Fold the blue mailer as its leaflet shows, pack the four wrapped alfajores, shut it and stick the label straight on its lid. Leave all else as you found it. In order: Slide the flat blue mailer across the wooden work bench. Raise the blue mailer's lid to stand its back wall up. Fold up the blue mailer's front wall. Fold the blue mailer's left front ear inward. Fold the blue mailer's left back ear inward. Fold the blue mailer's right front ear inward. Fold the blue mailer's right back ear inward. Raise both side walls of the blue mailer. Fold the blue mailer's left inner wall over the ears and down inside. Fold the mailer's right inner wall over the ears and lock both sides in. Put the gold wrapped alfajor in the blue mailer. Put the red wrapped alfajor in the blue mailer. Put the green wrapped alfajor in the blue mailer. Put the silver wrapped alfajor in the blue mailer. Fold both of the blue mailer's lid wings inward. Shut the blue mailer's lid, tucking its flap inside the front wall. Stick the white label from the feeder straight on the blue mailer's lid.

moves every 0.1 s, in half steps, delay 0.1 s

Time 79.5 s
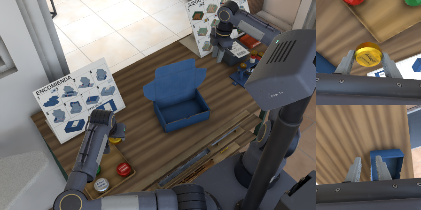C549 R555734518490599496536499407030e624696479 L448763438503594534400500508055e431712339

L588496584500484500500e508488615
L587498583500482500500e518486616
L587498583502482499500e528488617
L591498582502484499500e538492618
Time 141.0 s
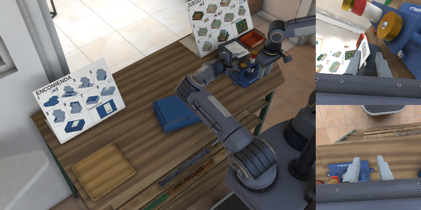C549 R607747505500600499419499441035e678659486 L592767559570525566506591460030e522717456

L515496512509500488490
L508488505505500492500
L502482499502498496500
L501484497502500496500
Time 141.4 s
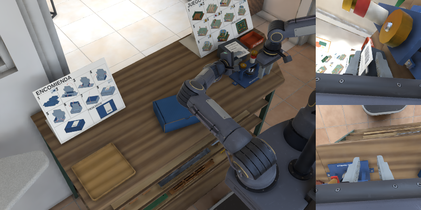C549 R607747505500600499419499441035e678659486 L595766562572515568514593465030e523725457

hold
L501500497500500500500
L501498497500500500480
hold
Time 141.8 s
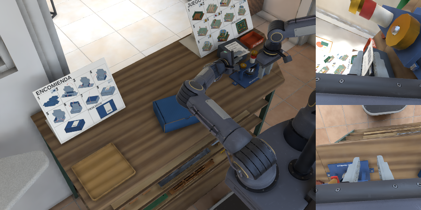C549 R607747505500600499419499441035e678659486 L595765562572514568515593465020e522725457

hold
hold
hold
hold
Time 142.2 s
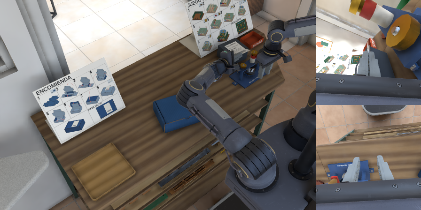C549 R607747504500600499419499441035e678659486 L595765562572513568515593465000e522725457

L497486499
L495470503
L494452509
L487438510500500500500
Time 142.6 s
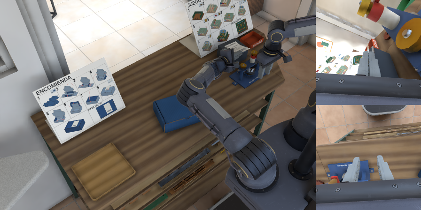C549 R607747504500600499419499441035e678659486 L594761563572513568515593465000e523723457

L476420499497502499500
L458412481496504498500
L441436450495504496500
R496498498 L423474421495504496500
